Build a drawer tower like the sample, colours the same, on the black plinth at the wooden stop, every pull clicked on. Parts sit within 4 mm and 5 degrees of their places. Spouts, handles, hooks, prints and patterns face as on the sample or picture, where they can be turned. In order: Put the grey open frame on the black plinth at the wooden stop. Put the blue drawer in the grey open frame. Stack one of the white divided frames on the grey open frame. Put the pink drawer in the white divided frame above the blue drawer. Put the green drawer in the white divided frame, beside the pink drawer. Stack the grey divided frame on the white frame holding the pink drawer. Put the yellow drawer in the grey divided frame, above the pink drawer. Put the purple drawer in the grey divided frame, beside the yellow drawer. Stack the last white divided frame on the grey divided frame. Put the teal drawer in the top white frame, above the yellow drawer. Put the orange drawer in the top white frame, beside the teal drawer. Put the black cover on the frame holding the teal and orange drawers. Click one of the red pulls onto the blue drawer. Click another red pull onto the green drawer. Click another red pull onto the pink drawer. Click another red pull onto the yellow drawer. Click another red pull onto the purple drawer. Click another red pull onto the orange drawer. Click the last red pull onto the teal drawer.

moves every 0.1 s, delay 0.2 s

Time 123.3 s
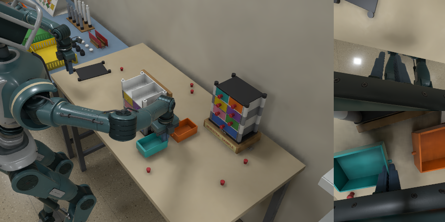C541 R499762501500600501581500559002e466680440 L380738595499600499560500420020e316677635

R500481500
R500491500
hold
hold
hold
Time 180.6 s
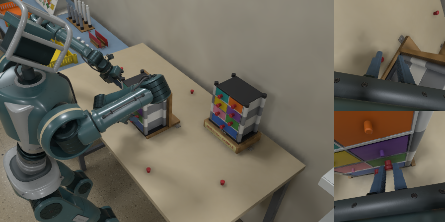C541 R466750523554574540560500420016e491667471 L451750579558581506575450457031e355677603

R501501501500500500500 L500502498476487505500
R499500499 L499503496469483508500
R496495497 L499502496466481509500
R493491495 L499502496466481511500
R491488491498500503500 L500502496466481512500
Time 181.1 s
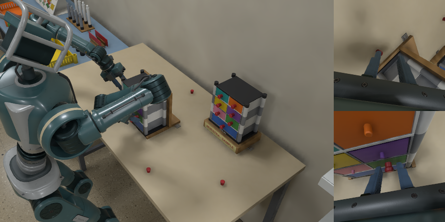C541 R467750524554574541560500420031e491667471 L450750578552585488584447489035e354677603

R492488486496500506500 L501502495465481512500
R500493476492500510500 L501505494467483513500
R509498466489500515500 L502509493470485513500
R518503458487500518500 L503511493479490510500
R524505453486500519500 L503510494488495507500
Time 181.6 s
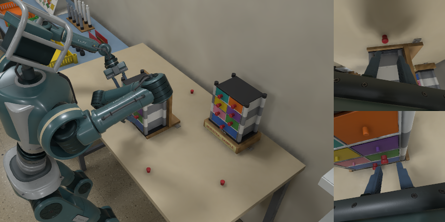C541 R464745517547581536560500420031e493662463 L451752576544576452586480547035e356685603

R527505454486500519500 L502506497495498503500
R530504459487500518500
R532505468487500517500e499518452
R530505479488500515500 L500500500500500500500
R523504488492500511500
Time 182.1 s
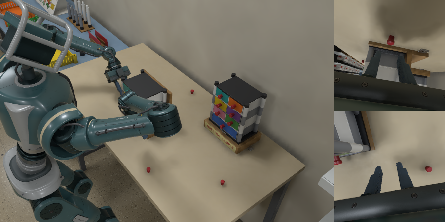C541 R477746493516598513560501420031e498662424 L452756574541569441582501557035e359690603

R514503494496499506500
R507501497498499502500
R502500500499500500500
hold
R500500500
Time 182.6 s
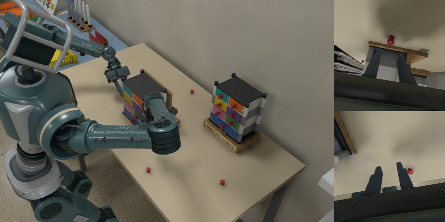C541 R488748487499600501560502420031e499668416 L452756574541569441582501557035e359690603

L500501500
L500508498e504499500
L501515496e504504499
L503518495e507508499
L503519494
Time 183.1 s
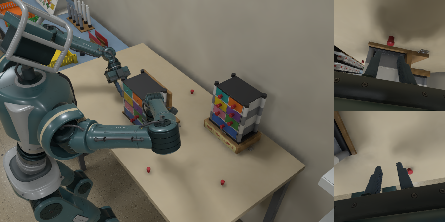C541 R488748487499600501560501420031e499668417 L452758574541569440582501557035e360690603

L503515495
L502508497
L501504499
hold
hold
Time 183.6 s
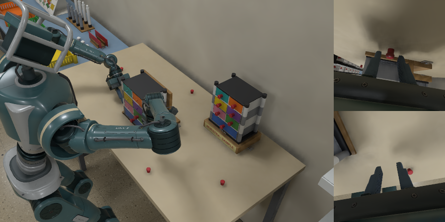C541 R488748487499600501560501420031e499668417 L453766571541569441582501557035e363694603

L500500500500500500465
hold
hold
hold
hold
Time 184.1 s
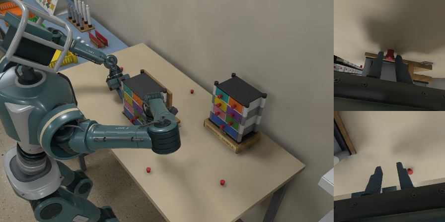C541 R488748487499600501560501420031e499668417 L453766571541569441582501557021e363694603

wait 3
L500499500
L500495500
L500489500
L500481500
L500476500
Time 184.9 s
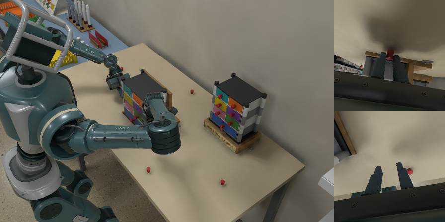C541 R488748487499600501560501420031e499668417 L453765571541569441582501557016e363694603

L500480500
L500487500
L500493500
hold
hold
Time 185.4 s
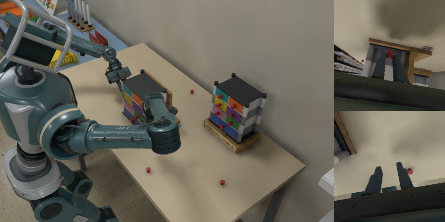C541 R488748487499600501560501420031e499668417 L453755571541569441582501557016e361689603

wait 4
L501501501
hold
L500500500
hold
L499500499
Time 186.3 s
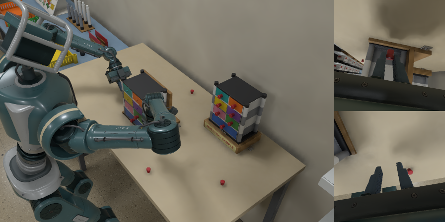C541 R488748487499600501560501420031e499668417 L454755571541569440582501557016e361689603

L495500496501501499500
L489500491504502497500
L480500483509504494500
R500500500e500499500 L473500476514506492500e475485500
L472500473519509492500
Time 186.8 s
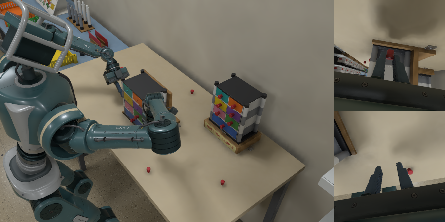C541 R488748487499600501560501420031e499668417 L450755568542570443583496556016e358689603

L474501472521511492500
L478502473522512492500e499476498
L485502475524514492500e509480499
L491503477525515493500e515496500
L498504478527516494500e525509501
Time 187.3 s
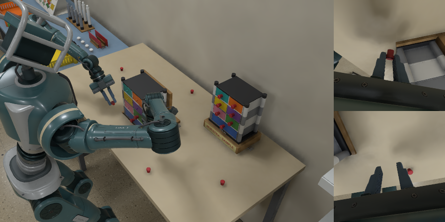C541 R488748487499600501560501420031e499667417 L436755553545581463588465531016e350679603

L506504478531518494500e545508499
L514501477534520493500e564500493
L519499478535522493500e575494483
L521496480535522495500
L519491483536520497500
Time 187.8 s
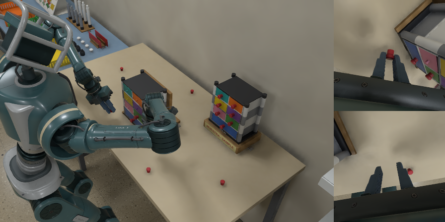C541 R488748487499600501560501420031e499667417 L438757540548588495584453475016e370679602

L517487487536519499500
L516484492536518501500
L514485497531515503500
L512491503520509503500
L509496505510504502500
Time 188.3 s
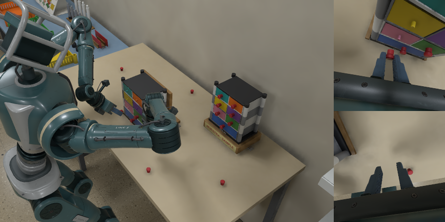C541 R488748487499600501560501420031e499667417 L447752534555577532563487423016e408670582

L504499503
hold
hold
L501500501
L503500503
L504501504
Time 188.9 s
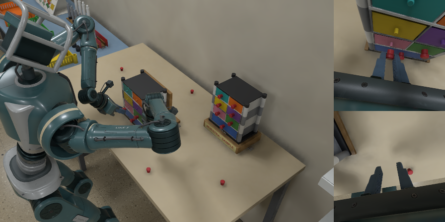C541 R488748487499600501560501420031e499667417 L450750536556573540558499419016e413666574

L504501503
L505500503
L505499504
L505500504
L504500503
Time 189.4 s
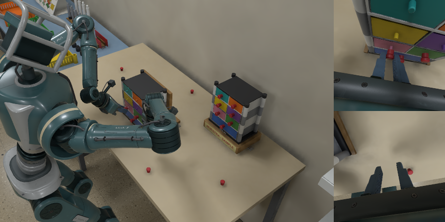C541 R488748487499600501560501420031e499667417 L453750537556573539559499419016e412665575

hold
hold
L503500502
L505500504
L507499505
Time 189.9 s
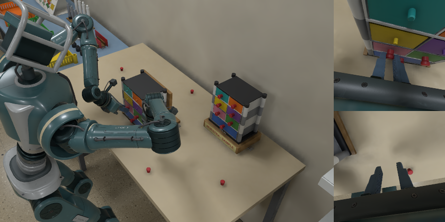C541 R488748487499600501560501420031e499667417 L454750538555573539558499419016e411665576

L508500506
hold
L507500506501499499500
L506500505
L505500504
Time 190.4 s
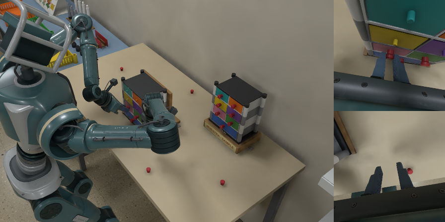C541 R488748487499600501560501420031e498667417 L454750538555574539558499419016e411665577

L504500503
L503500502
hold
L502500502
hold
hold
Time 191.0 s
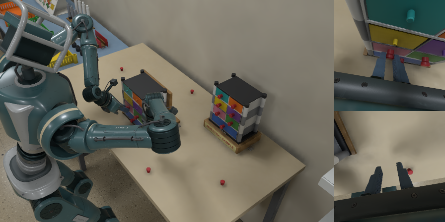C541 R488748487499600501560501420031e499667417 L454750538555574539559500419016e411665576

R500501497498503505503 L503500502500500500515
R499502493495506511500
R498505484492509519500
R498507475489512525500 L499500500
R498507468487513528500 L495494496
R499507466486512529500 L491488493499499499500
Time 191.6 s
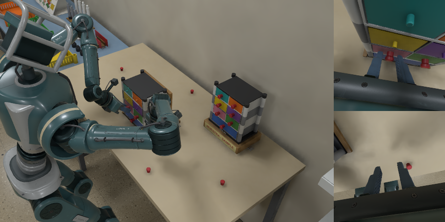C541 R488749484483598494553504415034e499670416 L455750539555574539558499419031e411665576

R498508471487510526500e503524500 L489479491494494496500
R496510479489507522500 L488470491488488493500
R495510488492504514500 L489458491482482490500e480484512
R495509494495502507500 L491448493477477488500
R497506498498501503500 L498444498475473488500
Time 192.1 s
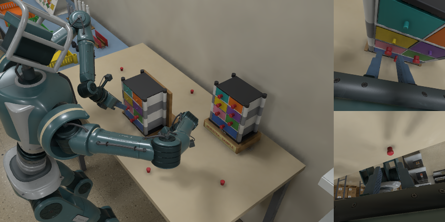C541 R487754468436575481532503405034e500681414 L450741535556574538565489425031e408661578

L506445503473472489500
L516453511472471489500
L526462519472470488500
L536474527472470488500e483511514
L543483533472470488500e489515512
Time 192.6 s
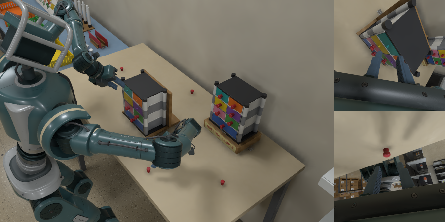C541 R486756466430569479530501404034e501683416 L451712535555578529583448481031e392655587

L546492536473472489500e496520510
L548499536474473489500e501524509
L548506537474474489500e505524505
L548511536474474489500
L547516536473474488500
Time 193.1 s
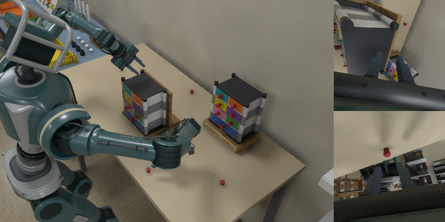C541 R486756467431569479530501404034e501683416 L475704553558579519561442554031e388664593

L546520535472474488500
L545526533472475489500
L543531531472476490500
L537533528478482492500
L531532524485488494500
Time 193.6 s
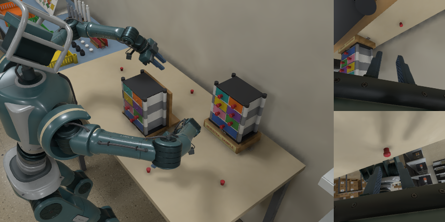C541 R486756467431569479530501405034e500683416 L500713572567574509512477596031e394680593

L522524516493494497500
L514516509498498499500
L507508503
hold
hold
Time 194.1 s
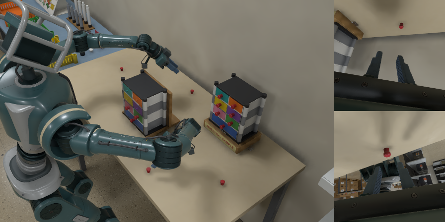C541 R486756467431569479530501404034e500683416 L515726584571570505491502600031e401691589

hold
hold
R496507499500500499500
R492514498
R491519498
R492520498
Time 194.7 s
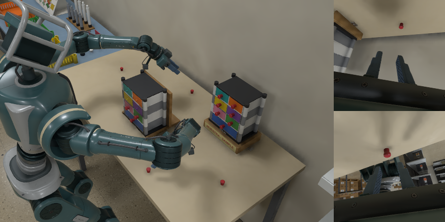C541 R485758466431570479530501405034e500684415 L515727584571570506491501600031e401691588

R494515499
R496509499
hold
hold
R500500500500500500465
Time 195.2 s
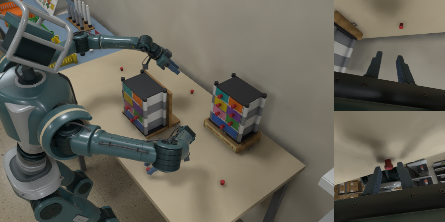C541 R481766465431570479530501404034e501688416 L515727584571570506491501600031e401691588

hold
hold
hold
hold
hold
